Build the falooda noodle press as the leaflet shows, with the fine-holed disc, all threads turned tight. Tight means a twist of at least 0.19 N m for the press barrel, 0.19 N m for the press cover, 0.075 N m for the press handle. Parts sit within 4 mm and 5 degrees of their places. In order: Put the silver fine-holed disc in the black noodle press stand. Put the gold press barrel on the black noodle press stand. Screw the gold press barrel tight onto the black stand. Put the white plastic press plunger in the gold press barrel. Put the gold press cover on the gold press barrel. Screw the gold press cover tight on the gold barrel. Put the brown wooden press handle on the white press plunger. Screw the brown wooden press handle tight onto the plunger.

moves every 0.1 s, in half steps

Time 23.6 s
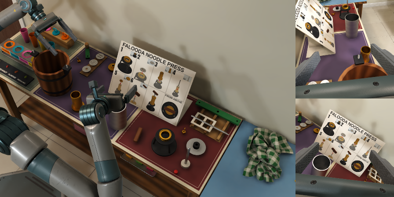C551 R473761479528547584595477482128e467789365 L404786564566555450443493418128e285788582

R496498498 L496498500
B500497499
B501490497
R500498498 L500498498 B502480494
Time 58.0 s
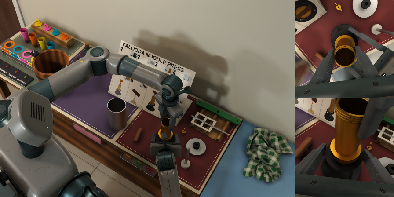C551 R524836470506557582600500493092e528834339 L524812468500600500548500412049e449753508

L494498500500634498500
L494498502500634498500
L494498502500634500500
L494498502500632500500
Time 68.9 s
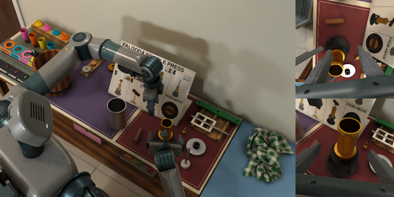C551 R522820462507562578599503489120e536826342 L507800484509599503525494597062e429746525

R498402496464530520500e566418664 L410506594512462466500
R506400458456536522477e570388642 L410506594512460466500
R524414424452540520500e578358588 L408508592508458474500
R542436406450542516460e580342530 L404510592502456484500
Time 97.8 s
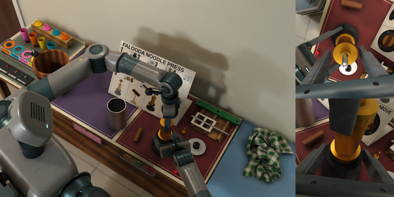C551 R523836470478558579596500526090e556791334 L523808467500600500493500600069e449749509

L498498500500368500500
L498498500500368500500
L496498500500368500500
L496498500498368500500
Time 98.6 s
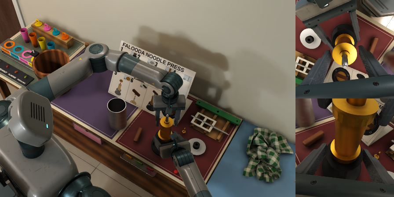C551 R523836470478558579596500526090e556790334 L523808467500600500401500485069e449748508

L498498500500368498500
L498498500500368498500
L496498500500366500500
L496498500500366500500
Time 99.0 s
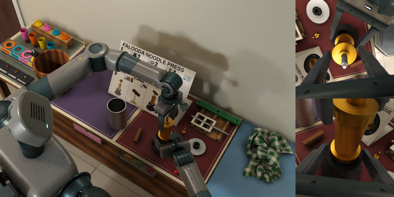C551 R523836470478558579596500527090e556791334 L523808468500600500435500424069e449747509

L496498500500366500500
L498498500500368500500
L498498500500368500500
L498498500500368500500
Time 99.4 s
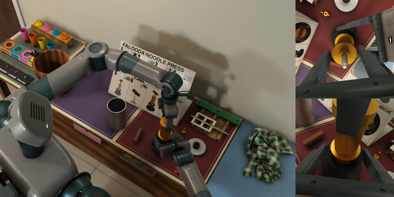C551 R523836470478558579596500527090e556791334 L523808468500600500522500402069e449746508

L496498500500368500500
L496498500500368498500
L496498500500366498500
L498498500500366500500
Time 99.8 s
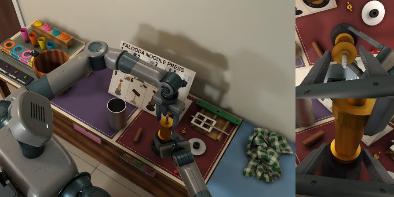C551 R523836470478558579596500527090e556791334 L523808467500600500587500450069e448745509

L498498500500366500500
L498498500500368500500
L496498500500392500500
L496498500498436500500
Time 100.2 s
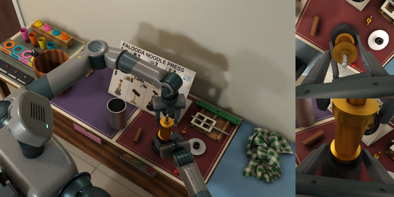C551 R523836470478558579596500526090e556791334 L523808468500600500598500522069e448743508

hold
L498498500500494500500
hold
hold
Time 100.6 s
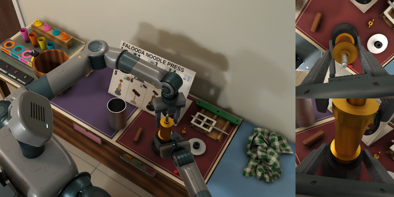C551 R523836470478558579596500526090e556790334 L523808467500600500596500527069e448743508

L496498500500500500477
hold
hold
hold
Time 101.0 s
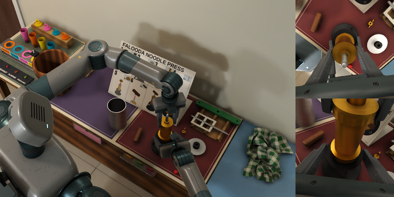C551 R523836469478558579596500527089e556790334 L523808468500600500596500528058e448743508

L496498500500526500500
L496498500500570500500
L496498500500608500500
L496500500500626500500
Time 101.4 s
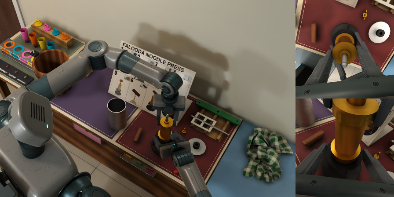C551 R523836469478558579596500527089e556790334 L523808468500600500599500484058e448744508

L496500500500632500500
L498500500500632500500
L498500500500632500500
L498500498500632500500
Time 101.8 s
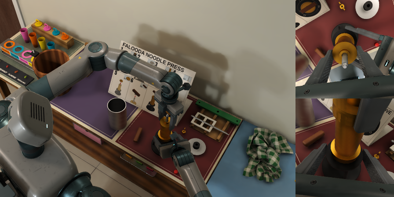C551 R523836469478558579596500527089e556790334 L523809468500600500556500417058e448745509

L498500498500634500500
L498500498500634500500
L498500498500634500500
L498500498500634500500
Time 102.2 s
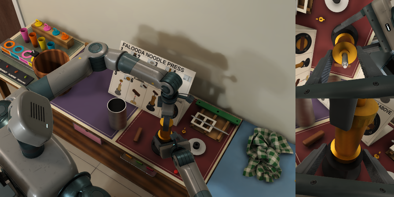C551 R523836469478558579596500527089e556790334 L523809468500600500477500403058e448747509

L498500496500634500500
L498500496500634500500
L498500496500634500500
L498500496500634500500
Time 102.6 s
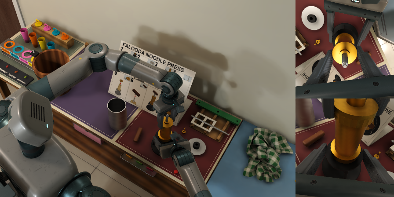C551 R523836469478558579596500527089e556790334 L523809468500600500413500451058e449747509

L498500494500634500500
L498500494500634500500
L498500494498634500500
L496500494498634500500
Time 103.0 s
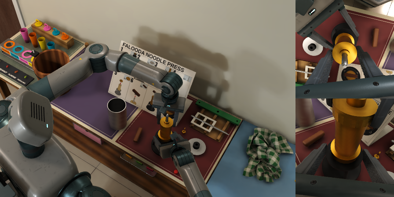C551 R523836469478558579596500527089e556790334 L523809468500600501405500531058e449748509

L496500494498632500500
L496500494498632500500
L496500494500634500500
L494500494500634500500
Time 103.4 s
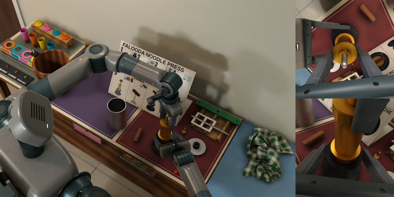C551 R523836469478558579596500527089e556790334 L524809468501600500457500590058e449749509

L494500496500636500500
L498500498500636500500
L498498496500610502500
R496496500 L498498496500568500500
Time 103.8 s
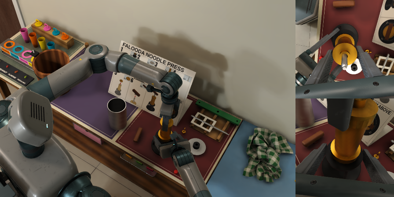C551 R523836470479558579597500526089e556791334 L523809468500600500529500596058e449749509

hold
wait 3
L496498496500502500512
hold
hold
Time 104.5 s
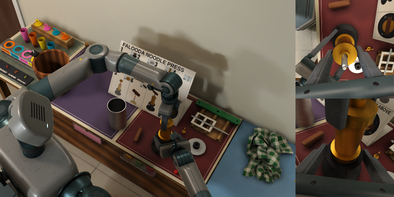C551 R523836470479558579597500526089e556791334 L523809468500600500536500593058e449749509

hold
hold
hold
hold
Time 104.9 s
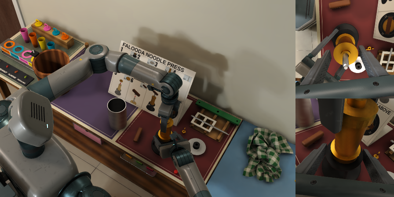C551 R523836470479557579597500526089e556791334 L523809468500600500536500593070e449749509

hold
L498498500500484500500
L498498500500456500500
L498498498500432500500
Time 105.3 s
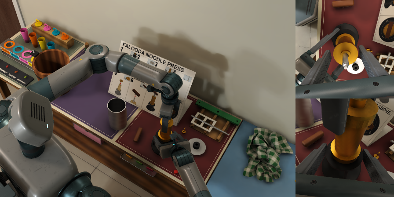C551 R523836470479557579597500526089e556791334 L523809468500600500522500598070e449749509

L496498500500420500500
L496498500500432500500
L496498500500460500500
hold
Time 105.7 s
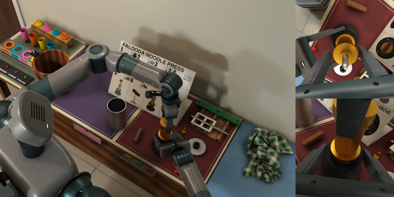C551 R523836470479557579597500526089e556791334 L523809468500600500486500599070e449749509

hold
hold
L498498500500500500477
hold
hold
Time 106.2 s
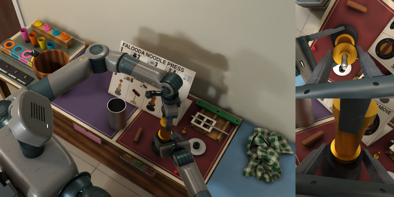C551 R523836470478558579596500526089e556791334 L523809468500600500485500599057e449749508

hold
L498498496500506498500
L498498496498530498500
L498498496498558498500
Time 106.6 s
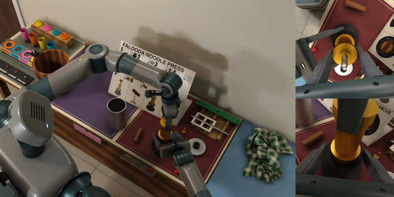C551 R523836470479558579597500526089e556791334 L523809468500600500493500600057e449749509

L498498498500578500500
L498498496500582500500
L498498496500560500500
hold
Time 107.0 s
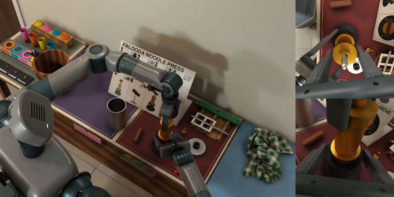C551 R523836470479557579597500526089e556791334 L523809468500600500533500594058e449749509

L496498496
hold
hold
L496498496500504500512
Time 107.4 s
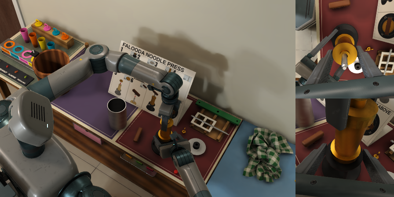C551 R523836470479557579597500526089e556791334 L523809468500600500535500594059e449749509

hold
hold
hold
L496490500
L496478500
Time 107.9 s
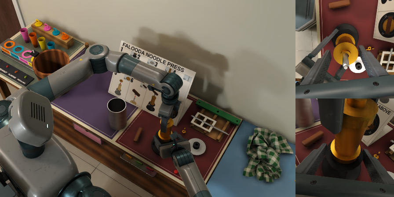C551 R523836470479557579597500526089e556791334 L523809468500600500537500593070e449749508

L498452500
L498424500
L498402500
L494398500500500498500
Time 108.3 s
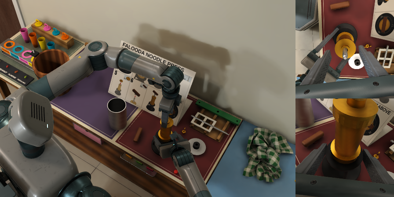C551 R523836470479557579597500526089e556791334 L523798468500600500537500593070e449742508

L486416500500494496500
L472450502500482492500
L454494508500468486500
L438534512502454478500
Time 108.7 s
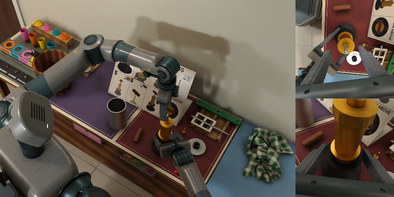C551 R523836470479557579597500526089e556791334 L520788468505600501528498596070e445737511

L428562516500442470500
L428578518498434462500
R496496500500498500531 L432586520494428462500
L436592522488424466500
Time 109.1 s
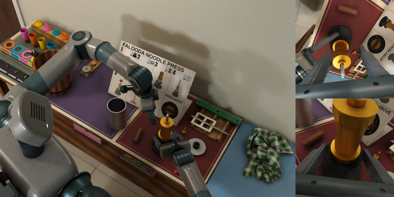C551 R523836470478558579596500526093e556791334 L508800471525597507489496599070e430745524

R496490500502498500524 L440596522482422480495
R496482500506498502500 L444604524478422500500
R496456502514500504487 L448608524474422518492
R496426502524500506500e500484474 L454614522474424532500
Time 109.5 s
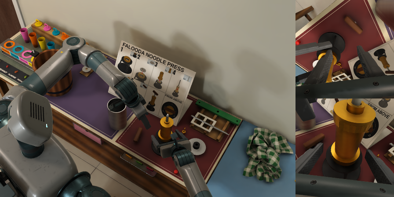C551 R523832470477554581596500527106e556790333 L498819476525596508444508582062e421760530

R496400502532500508489e500480468 L460612522476430536500
R496386504538500510500e498482468 L468610520482438534500
R494382504538500510490e498486472 L476594518488452524500
R494384504538500510500 L486570512494466514500
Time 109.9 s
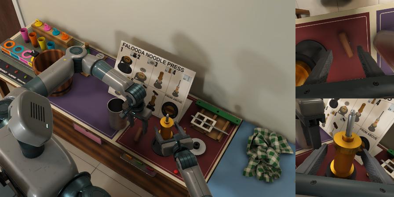C551 R523814471475535590596500527085e556787326 L492839479503600501415502553062e421772528

R494400502532500508497 L492540506498482506500
R494424502526498508500 L496518502
R494452502516498504500 L498504502500498500500
R496476502508500502500
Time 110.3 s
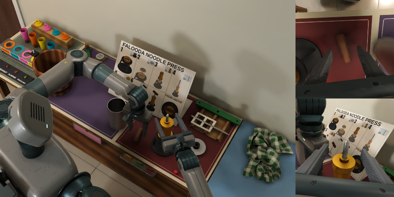C551 R522799471473519594596500528082e556785324 L492844480500600500411500546062e421775528

hold
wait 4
R496498500 L498498498
hold
hold
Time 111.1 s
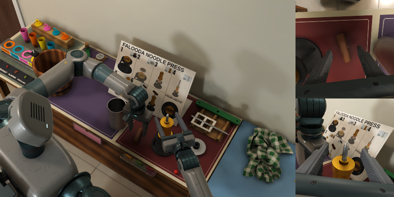C551 R522799471473518595596500527082e556786324 L492844480500600500411500545062e421775528

R498498500500500500460 L500504498
R498498500500500500460 L500514498
R498498500500500500460 L500528498
R496498500500500500460 L498536498
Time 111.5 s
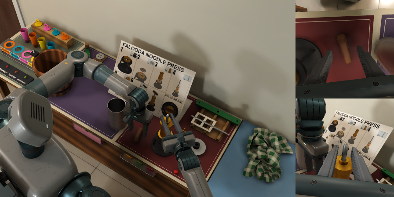C551 R523799471473517595596500527032e556785323 L492847480500600500411500545062e421777527

R496498500500500500468 L498534498
L498526498
L498514500
hold
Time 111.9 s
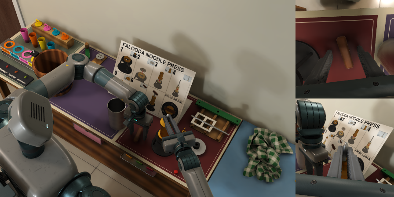C551 R523798471473517595596500527011e556785323 L492852480500600500411500546062e421780527

hold
hold
L496500500
L496500502500500500460
L496500502500500500460
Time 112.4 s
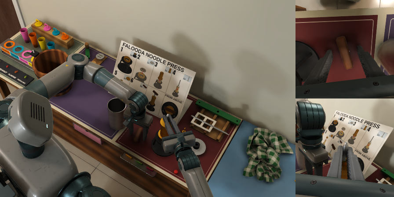C551 R523798471473517595596500527011e556785323 L492852480500600500411500546058e421780527

L496500502500500500460
L498500500500500500473
hold
hold
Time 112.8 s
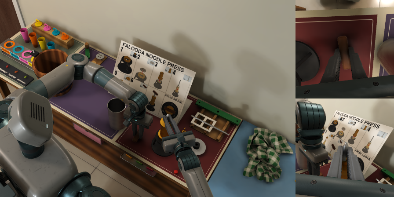C551 R523798471473517595596500527011e556785323 L492852480500600500411500546021e421780527

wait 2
L498496500
L498486500
L498468500
L498438502500492498500
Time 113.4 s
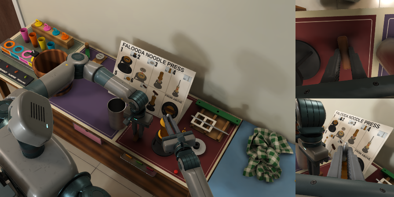C551 R523798471473517595596500527011e556785323 L492849480500600500411500545021e421779527

L502410504502482494500
L514390510504462484500
L524384516504444474500
L534388522504432464500
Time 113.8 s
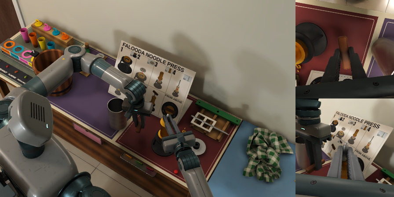C551 R523798471473517595596500527011e556785323 L495831482511599504403510522021e420770529

L538394524502426460500
L542400520496424460500
L544402514490424464500
L542404510484422476500
